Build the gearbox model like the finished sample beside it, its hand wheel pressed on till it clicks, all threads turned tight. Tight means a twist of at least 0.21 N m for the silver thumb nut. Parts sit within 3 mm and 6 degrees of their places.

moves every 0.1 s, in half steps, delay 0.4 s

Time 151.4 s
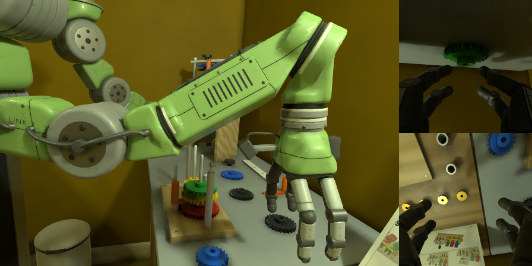C511 R538548329509600500497500600100t518442646i518558646m482558646r482442646e462518330 L548571553576555535458500591039t518527647i518472647m482473647r482528647e450526473

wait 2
Lt500494500i500506500m500506500r500494500
L498498496t500489500i500511500m500511500r500489500
L498498496500498500500t500489500i500512500m500512500r500488500
L499498497t500497499i500505499m500505499r500495499
Lt500494497i500510496m500509496r500491496
Lt500490495i500514494m500511494r500489494
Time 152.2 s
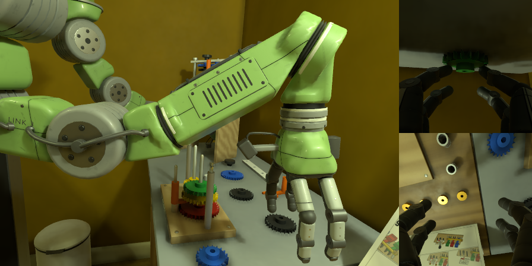C511 R538548329509600500497500600100t518442646i518558646m482558646r482442646e462518330 L548573553576555536458500591037t518526647i518473647m482474647r482527647e450526473

Lt500494498i500507498m500504498r500496498
Li500506498
Lm500497502r500503502
L498494499
L498480499
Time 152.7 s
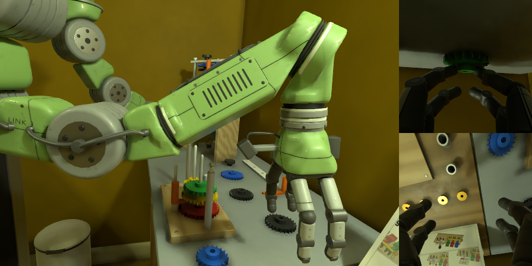C511 R538548329509600500497500600100t518442646i518558646m482558646r482442646e462518330 L548573553575555536457500590022t518519646i518481646m482491642r482510643e450526473

L495462497500502500500
L477458487500504500500
L457464475501504498500
L447478465501506498500i500507498m500501499r500499499
L443488458500508500500t500493498i500510497m500503499r500497499
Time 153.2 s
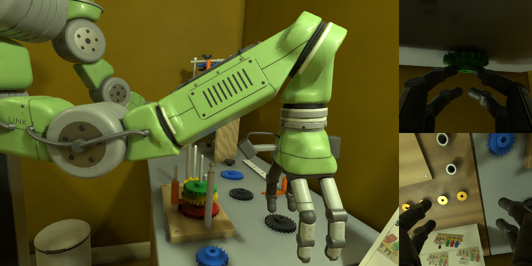C511 R538548329509600500497500600100t518442646i518558646m482558646r482442646e462518330 L548569553575555536457500590022t518519646i518481646m482488644r482512644e450526472

L445496455500510500500t500491497i500512496m500505498r500495498
L445498455500512500500t500490496i500514495m500506497r500494497
L446500453500514500500t500489495i500516494m500506497r500494497
L446498453500516500500t500488495i500517493m500506497r500494497
L446498450499524497500m500505498r500495498
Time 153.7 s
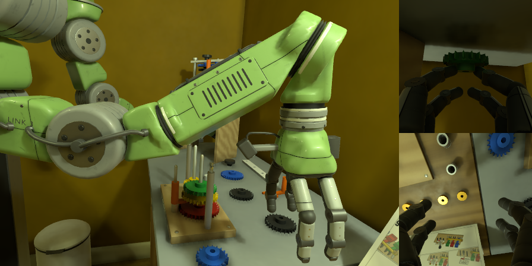C511 R538548329509600500497500600100t518442646i518558646m482558646r482442646e462518330 L536564545577555532462500592022t518519646i518481646m482490643r482511643e441533465

L447498451499530497500t500486495i500519493m500507498r500493498
L452500456500536500500
L457500462500540500500
L463498467500542500500
L467498469500542500500
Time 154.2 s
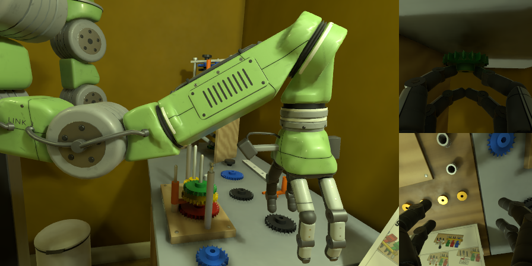C511 R538548329509600500497500600100t518442646i518558646m482558646r482442646e462518330 L522564532582554519477500597021t518518646i518481646m482494641r482506641e430540456

L465498464498540499500
L460498456498538499500
L456498449500534500500
L454498444500528500500
L454498444500520500500
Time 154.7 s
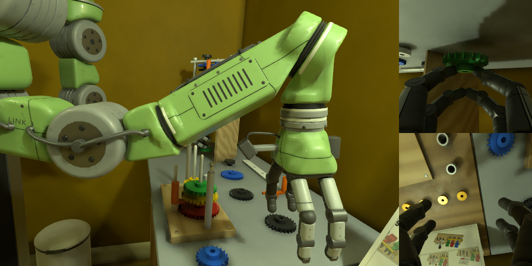C511 R538548329509600500497500600100t518442646i518558646m482558646r482442646e462518330 L512564521583555490513499599021t518518646i518481646m482494642r482506642e426540458

L456500445500516500500
L458508445498512499500
L460518449498508499500
L473528466
L487532486t500489496i500516494m500504498r500496498
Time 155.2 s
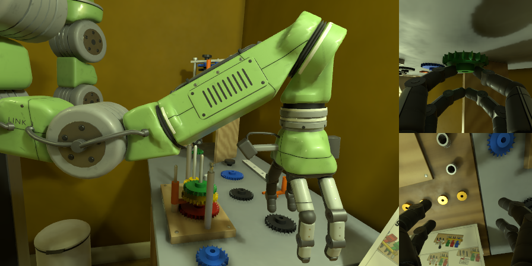C511 R538548329509600500497500600100t518442646i518558646m482558646r482442646e462518330 L499565505578555469537499593021t518518646i518481646m482494642r482506642e421541454

L496528495t500490496i500514495m500502499r500498499
L498520499499502502500t500494498i500508498m500496501r500504501
hold
L498502499500500500500m500497501r500503501
hold
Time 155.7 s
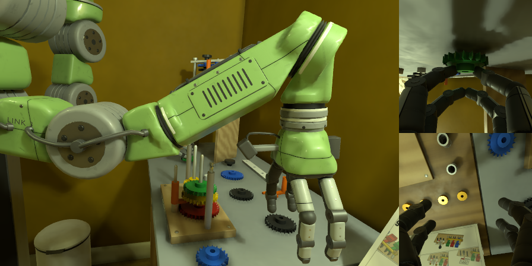C511 R538548329509600500497500600100t518442646i518558646m482558646r482442646e462518330 L493571498577554466540500592021t518518646i518481646m482494642r482506642e418543448

hold
Lt500495498i500507498
Lt500498500i500502500
Lt500501500i500499500
Lt500501500i500499500m500499500r500501500
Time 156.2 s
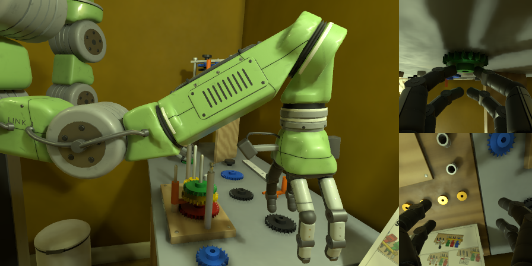C511 R538548329509600500497500600100t518442646i518558646m482558646r482442646e462518330 L493573498576555466541500591022t518518646i518480646m482490643r482510643e418544448

Lt500502500i500498500m500497500r500503500
Lt500502500i500498500m500496500r500504500
Lt500505500i500494500m500491501r500509501
Lt500506500i500492500m500488502r500512502
Li500494500m500488502r500512502
Li500496500m500491502r500509502
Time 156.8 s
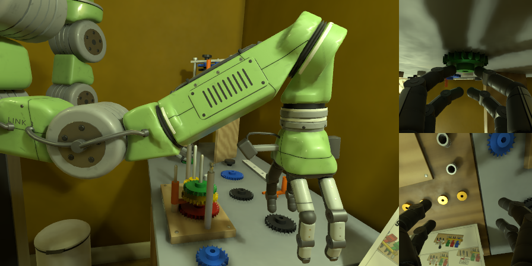C511 R538548329509600500497500600100t518442646i518558646m482558646r482442646e462518330 L493573498576555466541500591026t518520647i518479647m482490643r482511643e418544448

Lt500501500
Lm500497501
hold
hold
L498494499
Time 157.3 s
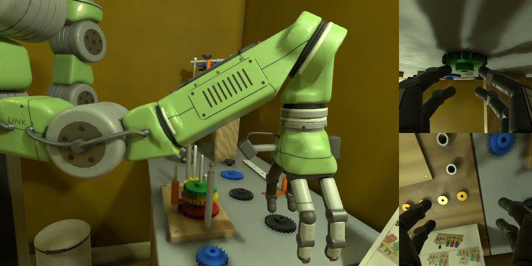C511 R538548329509600500497500600100t518442646i518558646m482558646r482442646e462518330 L493573498576555466541500591039t518527647i518471647m482476646r482525646e418544448

L498476499
L498456499i500501500
L499448497i500502500
L499450497
L498468499
hold
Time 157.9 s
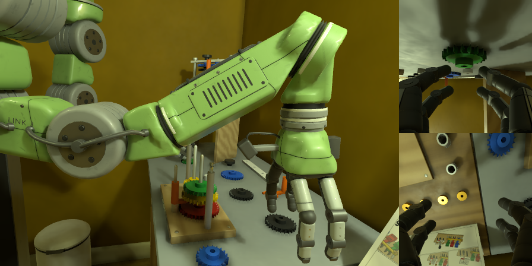C511 R538548329509600500497500600100t518442646i518558646m482558646r482442646e462518330 L493570498576555466541500591041t518527647i518470647m482473646r482527646e418543448

L500498500
hold
L498496499502500501500
L499486497506498513500
L500478496512496528500
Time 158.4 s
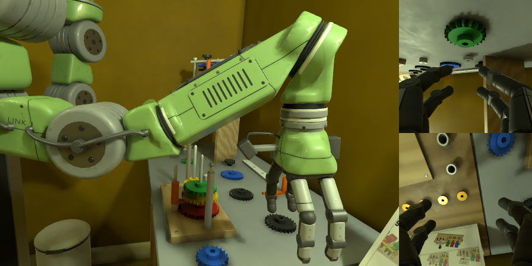C511 R538548329509600500497500600100t518442646i518558646m482558646r482442646e462518330 L493562498576555466541500591039t518527647i518472646m482473646r482527646e418541449

L501478494517494542500
L501486494522490554500
L502492497523488560500
L502498497522486559500
L504500498517484554500
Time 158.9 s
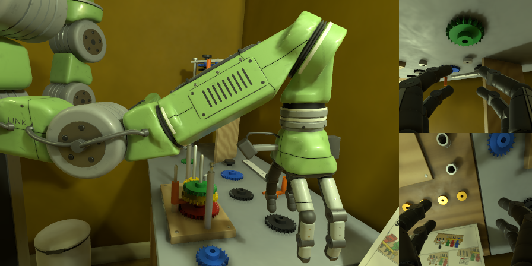C511 R538548329509600500497500600100t518442646i518558646m482558646r482442646e462518330 L493559498569567471539500592039t518527647i518472646m482473646r482527646e419539449

R498498499 L504504498513484549500e544460504
L503508499511486541500
L503508499509490533500
L502512497505492524500
L502512497504494514500
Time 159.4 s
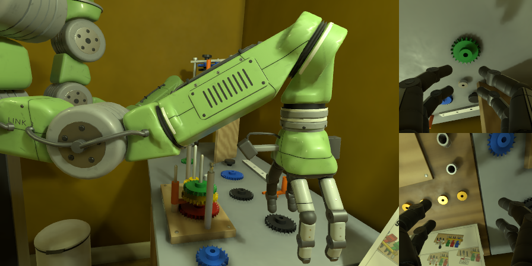C511 R538548329509600500497500600100t518442646i518558646m482558646r482442646e462518330 L493559498527596492526500596039t518527647i518472646m482473646r482527646e428531449

L499508497503498506500
hold
Le498482499
hold
Le500486500
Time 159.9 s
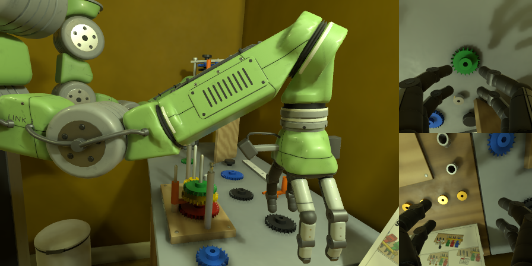C511 R538548329509600500497500600100t518442646i518558646m482558646r482442646e462518330 L493563498504600499518500598039t518527647i518472646m482473646r482527646e436526450

L500498500
hold
L500504500
L506522497
L514542496
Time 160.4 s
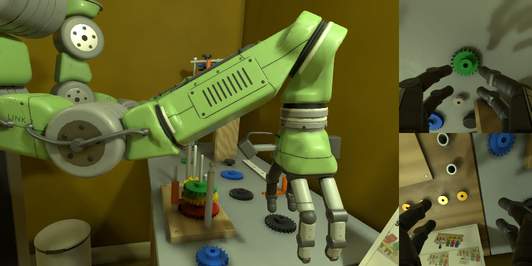C511 R538548329509600500497500600100t518442646i518558646m482558646r482442646e462518330 L493563498504600500519500598039t518527647i518472646m482473646r482527646e436524450

L514550496500500500500
L508546498
L501534498
L498522499
hold
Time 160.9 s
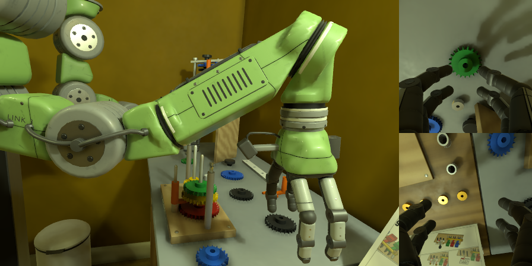C511 R538548329509600500497500600100t518442646i518558646m482558646r482442646e462518330 L495569498503600500519500598039t518527647i518472646m482473646r482527646e437527450

hold
L498500499
hold
hold
hold
